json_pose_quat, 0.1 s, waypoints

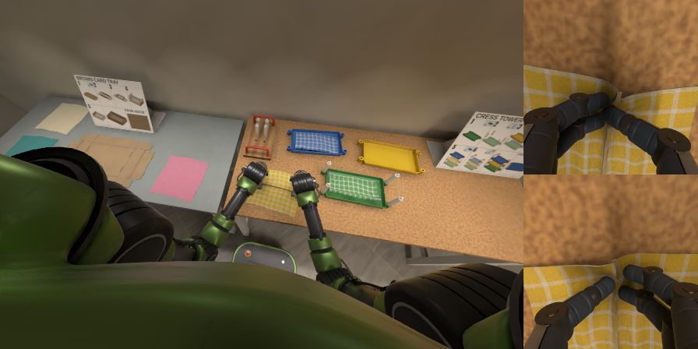R 463 -79 17, -1 0 -100, -100 3 1, 5, tips 0 -4 146, 12 21 147, -12 14 147. L 468 111 15, -1 0 -100, 100 -1 -1, 0, tips 0 0 139, 12 -10 144, -12 -12 143. Base. Camera 94 14 846, 45 10 -89, 22 -97 0
{"right": {"position": [0.463, -0.079, 0.017], "rotation": [0.005, 0.697, -0.717, -0.005], "gripper": 0.005, "thumb": [0.000, -0.004, 0.146], "index": [0.012, 0.021, 0.147], "middle": [-0.012, 0.014, 0.147]}, "left": {"position": [0.468, 0.111, 0.015], "rotation": [0.005, -0.710, -0.704, 0.005], "gripper": 0.000, "thumb": [0.000, 0.000, 0.139], "index": [0.012, -0.010, 0.144], "middle": [-0.012, -0.012, 0.143]}, "base": [0.000, 0.000, 0.000]}

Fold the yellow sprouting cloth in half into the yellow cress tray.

{"right": {"position": [0.462, -0.079, 0.015], "rotation": [0.001, 0.698, -0.717, 0.000], "gripper": 0.000, "thumb": [0.000, 0.022, 0.127], "index": [0.012, -0.003, 0.137], "middle": [-0.012, -0.010, 0.136]}, "left": {"thumb": [0.000, -0.018, 0.127], "index": [0.012, 0.008, 0.135], "middle": [-0.012, 0.004, 0.136]}}
